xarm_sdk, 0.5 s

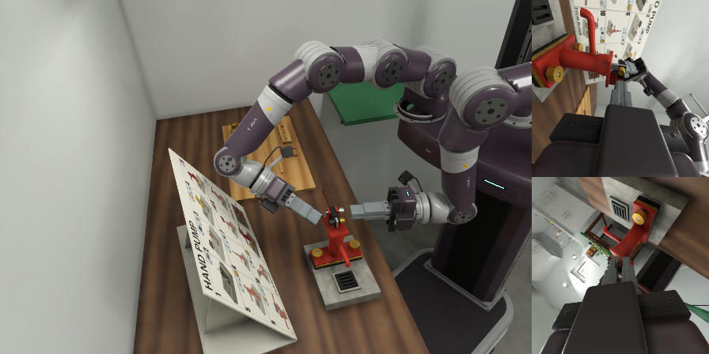R 481 -155 152, -39 76 -51, -31 -64 -70, 12. L 404 -100 154, 78 -62 0, -1 0 100, 0. Base. Camera 909 292 815, -43 -62 -66, -77 63 -8
right.set_servo_cartesian([480.9, -154.6, 152.3, -126.1, 29.3, 7.7])
right.set_gripper_position(105)
left.set_servo_cartesian([404.0, -99.8, 153.9, 89.7, -0.2, 51.6])
left.set_gripper_position(0)
base.move(0.0, 0.0, 0.0)

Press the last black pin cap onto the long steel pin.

right.set_servo_cartesian([475.7, -151.7, 152.1, -126.1, 29.3, 7.7])
right.set_gripper_position(0)
left.set_servo_cartesian([409.5, -117.4, 153.3, 89.5, -0.6, 51.1])
base.move(0.1, 0.0, 0.0)
